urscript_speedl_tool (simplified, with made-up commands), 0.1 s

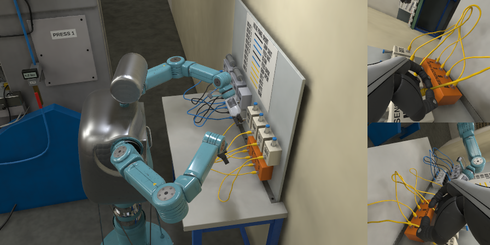R 148 985 1044, 46 88 7, -14 0 99, 12, tips 17 28 106, 18 66 107, 6 43 74. L 244 1035 1336, 41 91 8, -17 0 98, 0, tips 17 -38 106, 21 -53 107, 7 -45 62. Base. Camera 1245, -1 61 79, 100 2 0

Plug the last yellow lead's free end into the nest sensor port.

right: speedl(in_tool([0.000, 0.000, 0.000, 0.00, 0.00, 0.00]), a=5)
right: rq_move(224)
right: set_thumb([0.000, 0.000, 0.000])
right: set_index([0.000, 0.000, 0.000])
right: set_middle([0.000, 0.000, 0.000])
left: speedl(in_tool([0.120, 0.040, -0.053, -0.38, -0.14, -0.56]), a=5)
left: rq_move(255)
left: set_thumb([0.010, -0.020, -0.010])
left: set_index([0.010, 0.020, -0.010])
left: set_middle([0.000, 0.000, 0.000])
set_base([0.000, 0.000, 0.00])
